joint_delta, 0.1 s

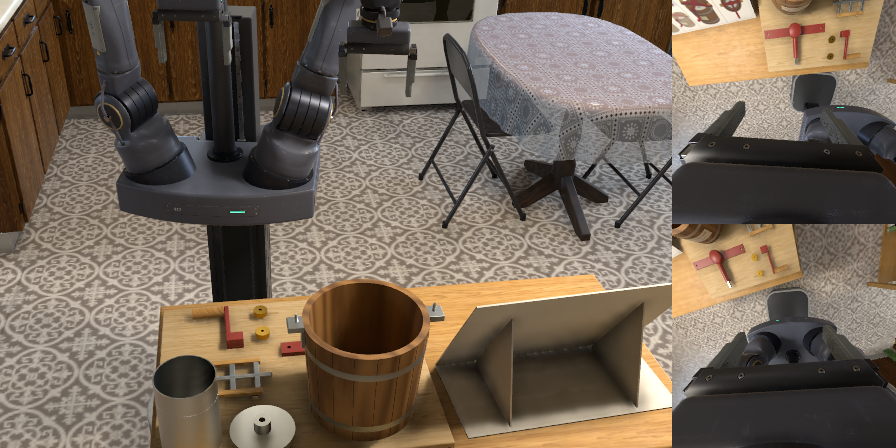R joints -63 22 -12 66 -8 108 50, 309 23 548, 0 0 -100, 0 -100 0, 110. L joints 8 -6 4 81 -20 103 -9, 327 361 505, 0 0 -100, 0 -100 0, 110. Torso joints 590. Base. Camera 1681 336 1045, -85 -3 -53, -4 100 2

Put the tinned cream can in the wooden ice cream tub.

R500499500500500500500500 L500500500500500500501500 B506559529
